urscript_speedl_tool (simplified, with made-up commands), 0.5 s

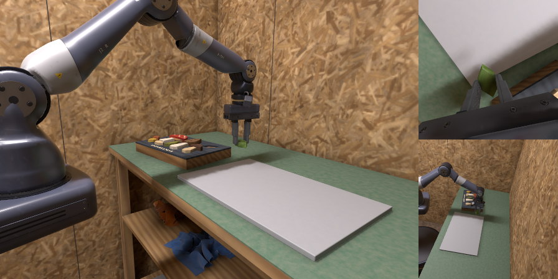R 106 192 858, 0 100 0, -92 0 -38, 30. Camera 286, 0 22 98, 100 0 0

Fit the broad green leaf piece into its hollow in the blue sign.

speedl(in_tool([-0.215, 0.063, -0.001, 0.00, 0.01, -1.36]), a=5)
rq_move(205)
